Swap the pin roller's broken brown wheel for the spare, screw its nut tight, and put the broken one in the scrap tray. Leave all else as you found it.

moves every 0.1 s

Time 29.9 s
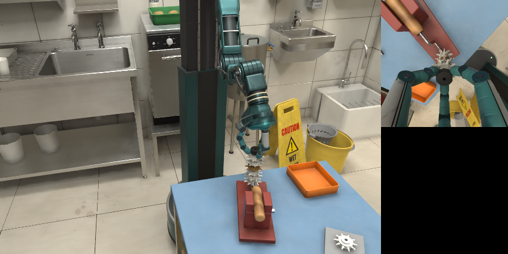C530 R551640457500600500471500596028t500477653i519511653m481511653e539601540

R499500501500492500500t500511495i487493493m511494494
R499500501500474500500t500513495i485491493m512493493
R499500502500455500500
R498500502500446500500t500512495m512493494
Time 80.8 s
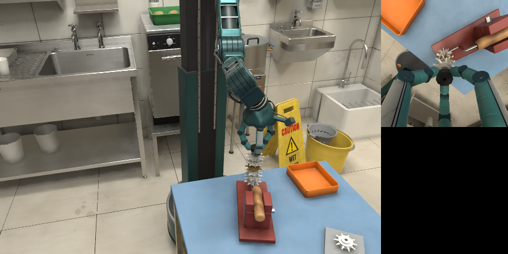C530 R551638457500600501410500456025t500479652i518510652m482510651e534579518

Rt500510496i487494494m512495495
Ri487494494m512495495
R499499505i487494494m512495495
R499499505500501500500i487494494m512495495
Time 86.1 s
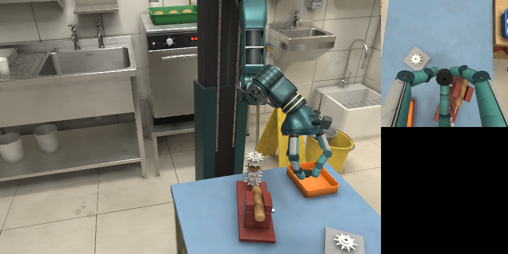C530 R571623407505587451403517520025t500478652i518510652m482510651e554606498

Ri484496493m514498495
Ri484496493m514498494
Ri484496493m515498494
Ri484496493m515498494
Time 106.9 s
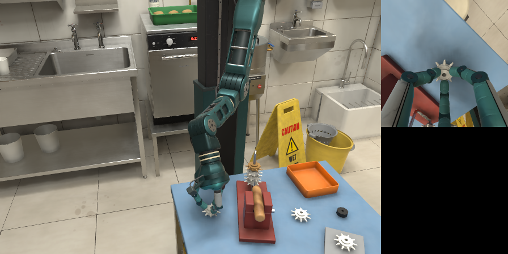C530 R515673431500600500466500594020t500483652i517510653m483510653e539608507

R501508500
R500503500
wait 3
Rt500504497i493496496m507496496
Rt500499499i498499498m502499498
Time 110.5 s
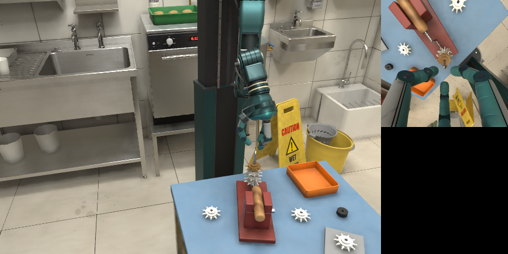C530 R551632456500600500465500594028t500478653i519511652m480511652e553615524

R500521499
R500528500
R500531500500499500500
R500529500
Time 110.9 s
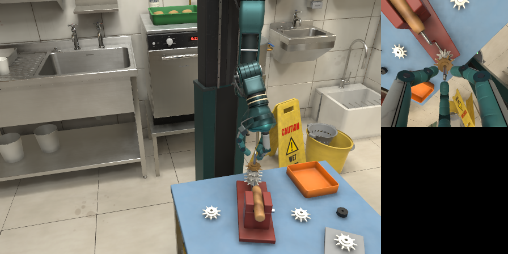C530 R551643456500600500465500594028t500478653i519511652m480511652e554616530

R500523500
R500516500
R500511500
hold
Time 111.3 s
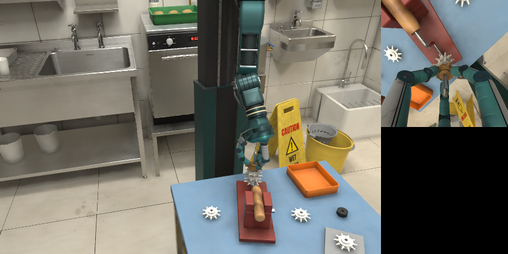C530 R551651456500600500464500593028t500478653i519511652m480511652e555617534

R500502501
hold
hold
Rt500503500i498499501m502499501
Rt500505500i496498501m503498501
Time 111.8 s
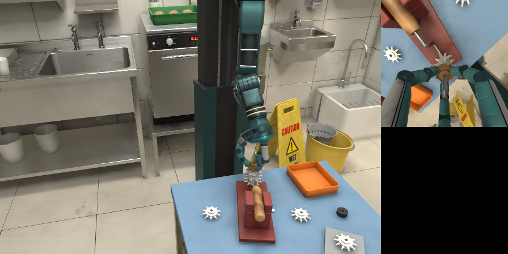C530 R551651456500600499464500593027t500478653i519511652m480511652e555617534

Rt500506500i496498500m504498500
R500502500t500506500i495497500m500500499
Rt500506499i494497499
Rt500500499
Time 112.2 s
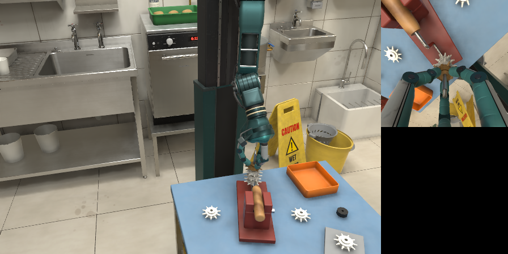C530 R551651456500600499464501593021t500484653i516509653m482511652e555617534

Rt500503498i496498498m503498499
Rt500507497i492496496m508496497
Rt500510496i489494494m511494495
hold
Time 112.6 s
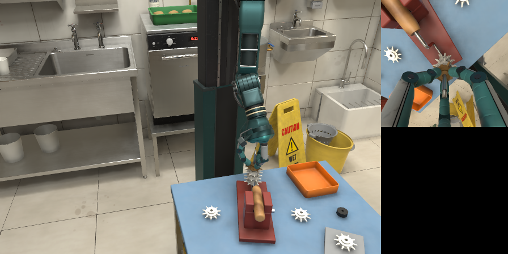C530 R551651456500600499465501593020t500484652i515509653m481511652e555617534

hold
R500492501
R500481501
R501472500
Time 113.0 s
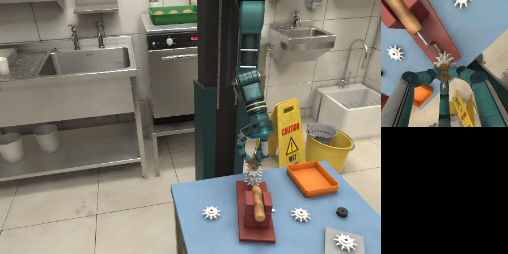C530 R551646456500600500464500593020t500484653i515509653m482511652e555617532

R501467500
R500465500
R500466500
R497470500498500501500
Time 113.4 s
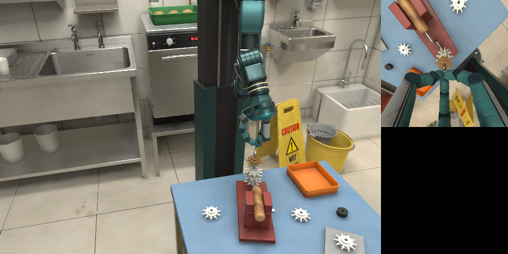C530 R551633456500600499465501593003t500491649i508504649m489506648e553615524

R492475500494500502500i497498499m503498500
R486486500489500503500t500496503i505503504m494504505
R481496500485500504500t500498503i503501504m497502504
R479502501483501504500t500500502i501500503m499501503
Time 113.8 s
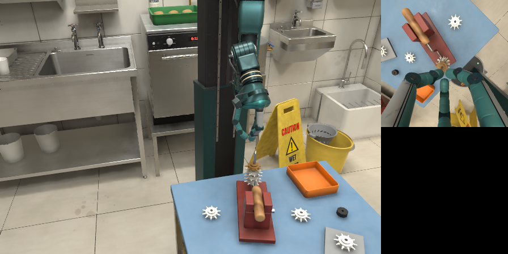C530 R544626455495598481464516592008t500489652i510506652m487507652e553616528

R480503501484501504500t500503501i498499501m502499501
R488502500491500503500t500504500i496498500m504498500
Rt500505500i496497500m504498500
Ri495497500m504497500
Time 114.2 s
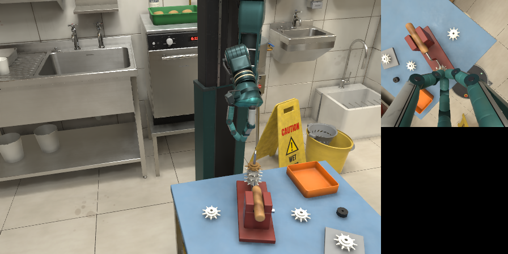C530 R539626455492595470464525590001t500493653i508504653m491505653e555617537

Rt500497500i502501499m501500500
R503502500503500499500t500491499i507504498m495503499
R508503501506500498500t500486499i512507499m490506499
R513506501510500497500m490506500
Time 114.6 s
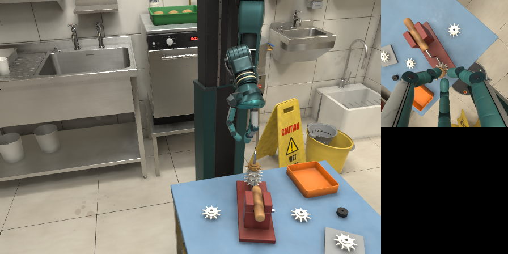C530 R542628456494597476464520591018t500482652i515509652m485508652e554617535

R516508499513500497500
R517509499513500497500
R516508500513500497500t500499500
R513506500511500497500
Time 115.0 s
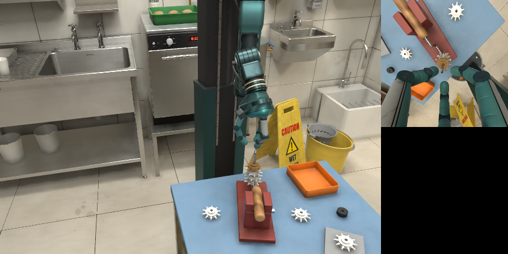C530 R548631456498600493465506593028t500478652i519511653m481511652e553616527

R509504500507500498500
R505502501504500499500
hold
hold
hold
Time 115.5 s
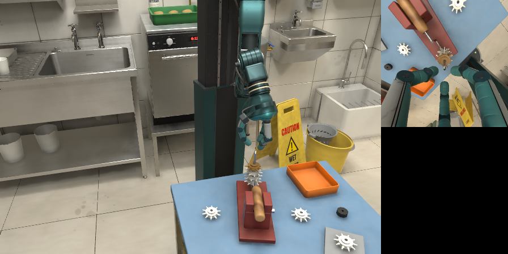C530 R551632456500600501465499594028t500478652i519511653m481511652e553615524

R500510500
R500521500
R500528501
R499531501
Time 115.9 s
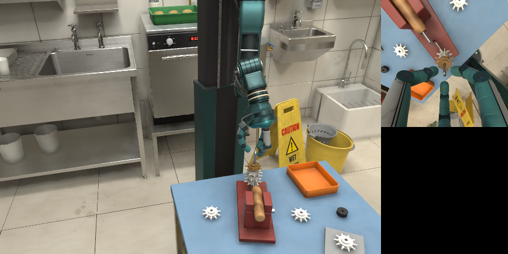C530 R551640456500600501465499594028t500478652i519511653m481511652e554616528

R499528500499500500500
R500523500
R500517500
R500511500
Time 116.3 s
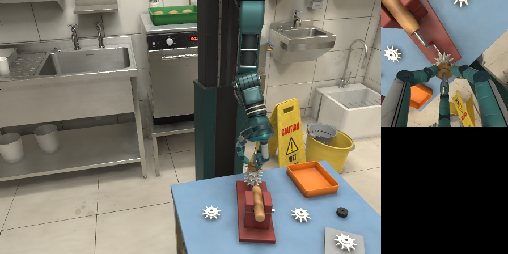C530 R551650456500600500465500594028t500478652i519511653m481511652e555617533

R500505500
hold
hold
Rt500505500i496497500m504498500
